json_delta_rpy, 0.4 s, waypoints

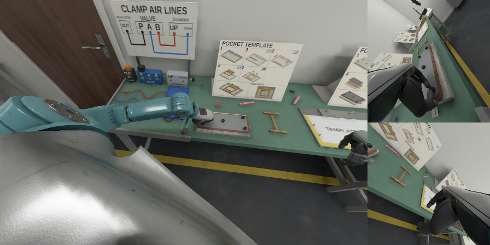R 555 -270 154, 12 -19 -97, 98 18 9, 29, tips 15 16 125, 16 77 126, 6 44 74. L 457 197 33, 21 15 -97, -76 65 -6, 4, tips 18 -33 106, 18 -59 108, 6 -45 62. Base. Head 38 54. Camera 113 45 536, 46 36 -81, 62 -78 0

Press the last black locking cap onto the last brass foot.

{"right": {"position": {"x": 0.9, "y": 0.1, "z": -0.6}, "rotation": {"roll": 0.0, "pitch": 0.0, "yaw": 0.1}, "grip": 0.31, "thumb": {"thumb_x": 0.2, "thumb_y": -0.3, "thumb_z": 0.1}, "index": {"index_x": 0.0, "index_y": 0.2, "index_z": 0.0}, "middle": {"middle_x": 0.0, "middle_y": 0.0, "middle_z": 0.1}}, "left": {"position": {"x": -0.2, "y": -0.2, "z": -6.6}, "rotation": {"roll": 0.1, "pitch": 0.4, "yaw": 0.0}, "grip": 0.01, "thumb": {"thumb_x": -0.1, "thumb_y": -1.0, "thumb_z": -0.3}, "index": {"index_x": 0.0, "index_y": 1.7, "index_z": -0.5}, "middle": {"middle_x": 0.0, "middle_y": 0.0, "middle_z": -0.1}}, "head": {"pan": -0.1, "tilt": -0.1}}
